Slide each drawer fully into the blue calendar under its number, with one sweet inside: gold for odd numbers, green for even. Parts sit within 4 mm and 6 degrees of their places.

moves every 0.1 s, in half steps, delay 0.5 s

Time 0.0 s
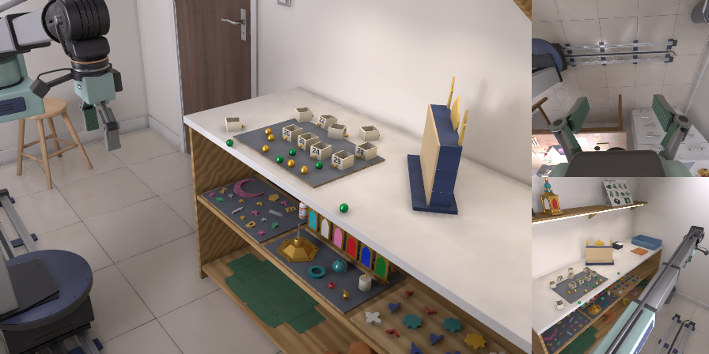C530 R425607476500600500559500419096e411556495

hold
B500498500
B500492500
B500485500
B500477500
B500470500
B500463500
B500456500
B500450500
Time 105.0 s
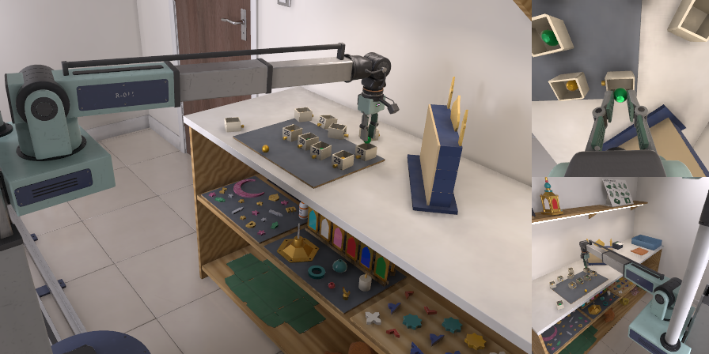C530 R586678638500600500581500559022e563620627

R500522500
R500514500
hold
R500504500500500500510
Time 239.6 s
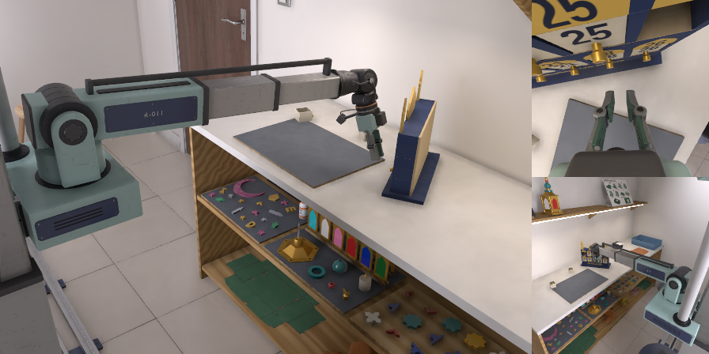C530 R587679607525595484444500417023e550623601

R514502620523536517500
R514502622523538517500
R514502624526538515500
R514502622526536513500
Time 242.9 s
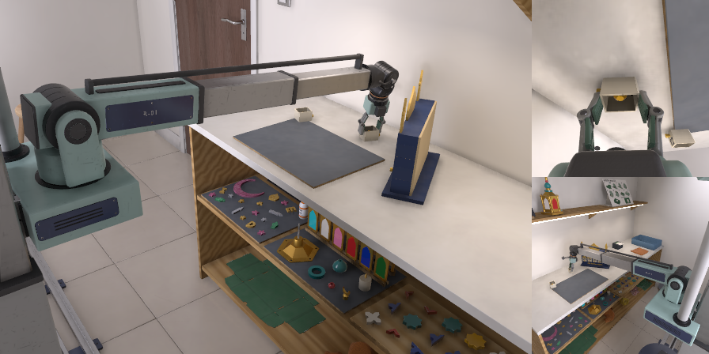C530 R595691676494597525403500475054e579633647

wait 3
R500484500
R498464498500496500500
R496436494500488500500
R492420488500478500500
R490434484500466500500
R489460480500458500500
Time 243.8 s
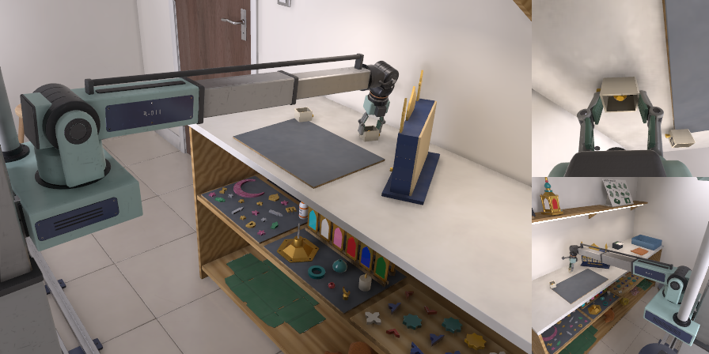C530 R595691677494597525403500475054e579633647

R487488478500454502500
R487496476500452502500
R487498476500452500500
R487498476500452500500
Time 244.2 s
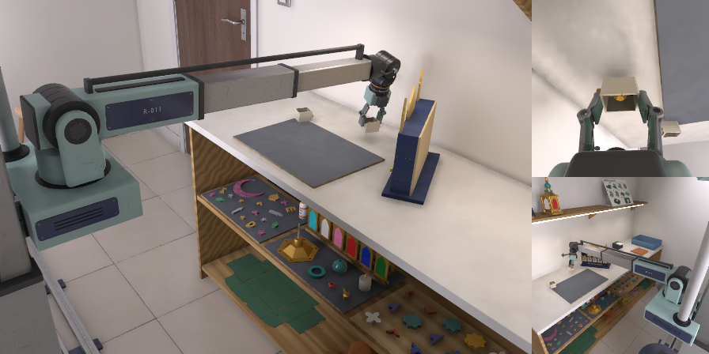C530 R594680675492597525405500467054e579626647

R487498476500452500500
R487498476500452500500
R487498476500452500500
R487498476500452500500
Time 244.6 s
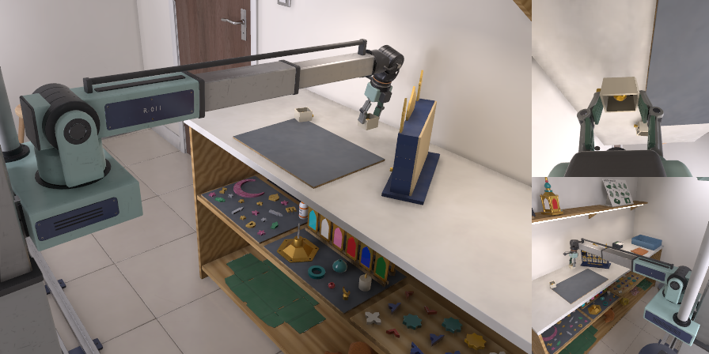C530 R592677671484597521420500440054e581621644

R487500476500452500500
R487500476500452500500
R487500476500452500500
R487498476498452500500
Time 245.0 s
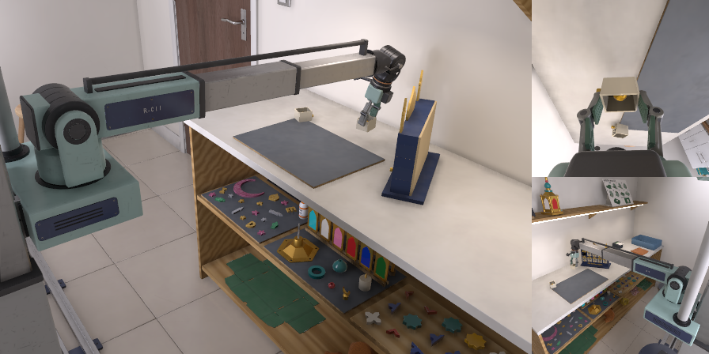C530 R590677667480597517437500422054e581621643

R487498476498452500500
R489498476500452500500
R489498476500452500500
R489498476500452500500
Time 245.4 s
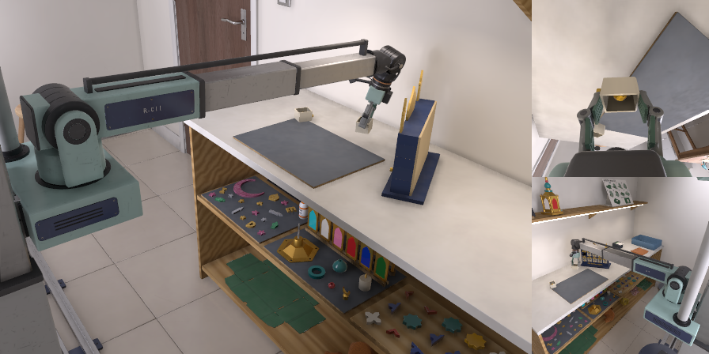C530 R588677663476597510462501407054e581621642

R487498476500452500500
R487498476500452500500
R487498476500454500500
R487498476500454500500
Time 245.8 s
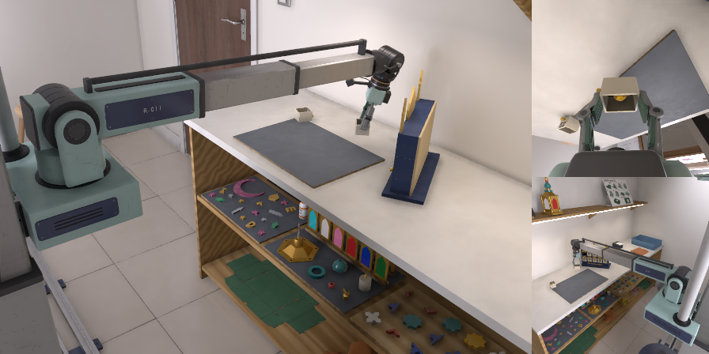C530 R585677659474597503490500400054e580621642

R489500476498452500500
R489504476498452500500
R489526478498456500500
R491548480500462502500
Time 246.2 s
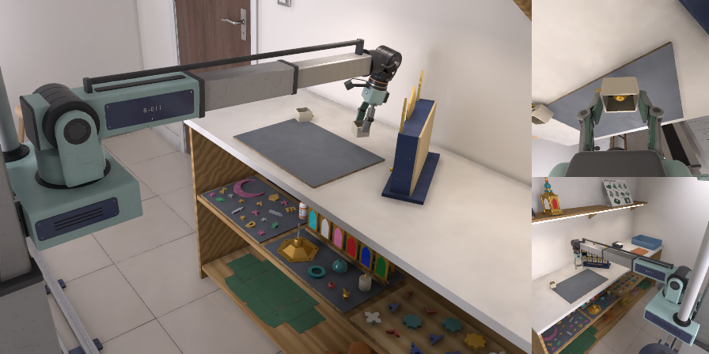C530 R583676654475597495523501403054e577620642

R494560486500474502500
R498558492500486500500
R498542498
R500526500
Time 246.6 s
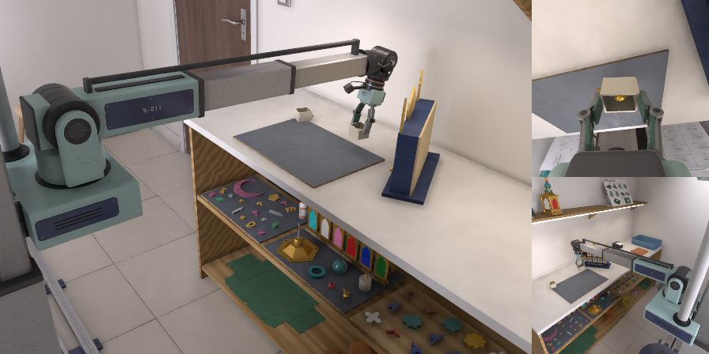C530 R581677650477597488546500411054e575620642

R500514500
R500508500500500500510
R500504500
hold
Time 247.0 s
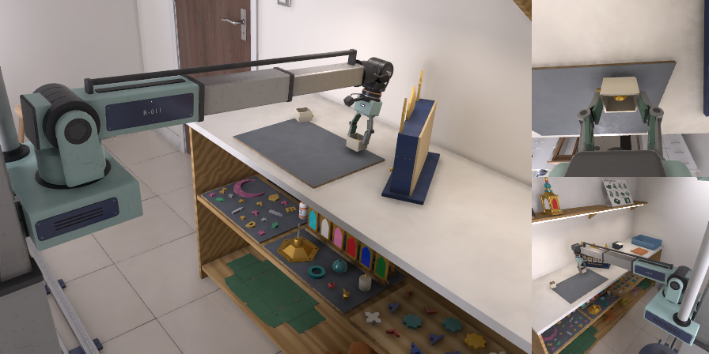C530 R580686648479596485559500419054e573628642

hold
hold
hold
R500484500
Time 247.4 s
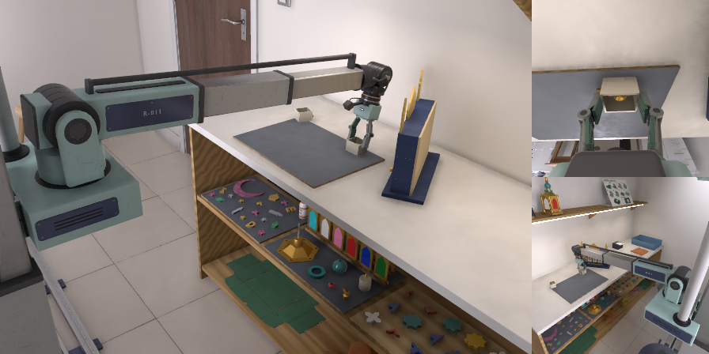C530 R580689648479597485559500419056e572631642

R500466500502502500500
R498440502504512496500
R498430502506522492500
R496444504506532488500
R496472506506538484500
R496496508507542482500
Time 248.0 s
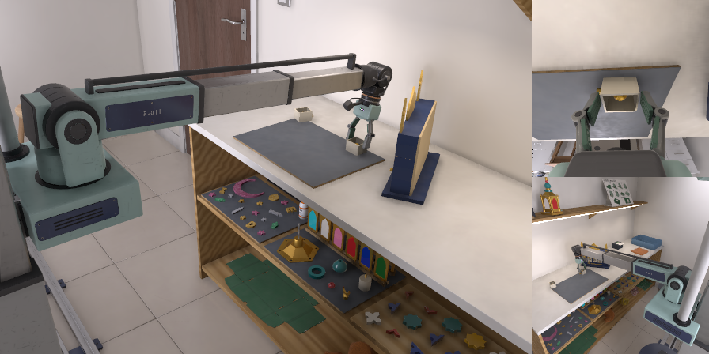C530 R580688648479597485559500419064e572630642

R496504508507542482500
R496504506507542482500
R496504506507544482500
R496504506505544480500
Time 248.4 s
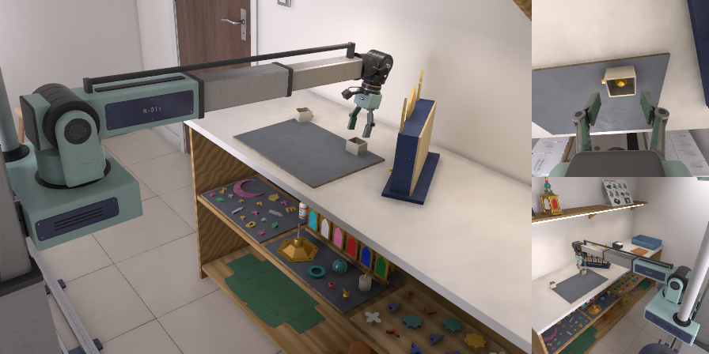C530 R580678648481598490550500413064e571621639

R496506504503544480500
R496506504501542480500
R496506504499542480500
R496504506499542480500
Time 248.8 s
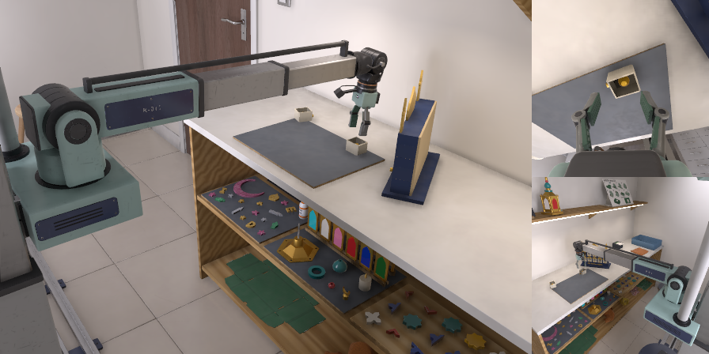C530 R579678650490599497527500404064e565620636

R496504506499544480500
R498506504497544482500
R498506504495544482500
R496506504493542482500
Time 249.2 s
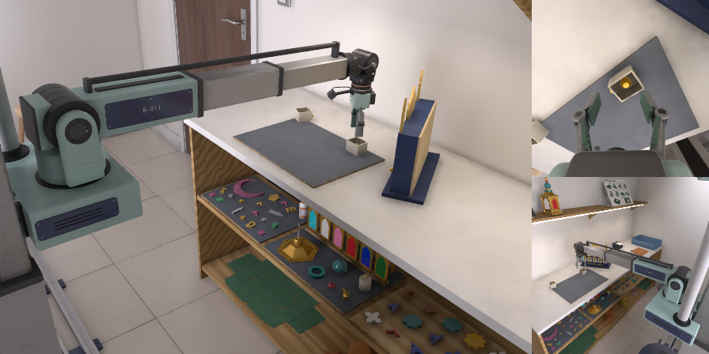C530 R579679650501600500501500400064e558621635

R494504504493542482500
R494504504491542482500
R496504504490544484500
R496506504488544484500
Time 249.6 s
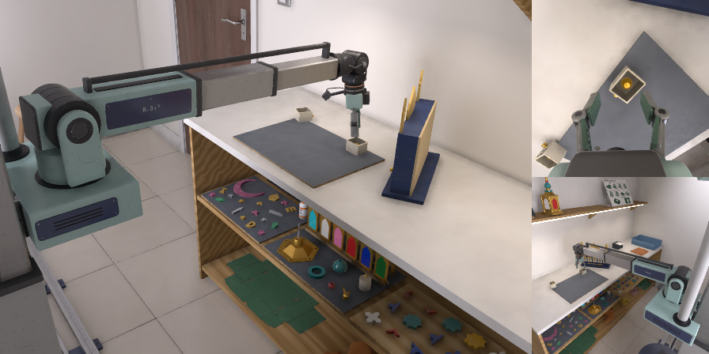C530 R578679651513599497475500403064e552622637

R496506502488544486500
R496504502486542486500
R496504504486540488500
R496502504488532490500
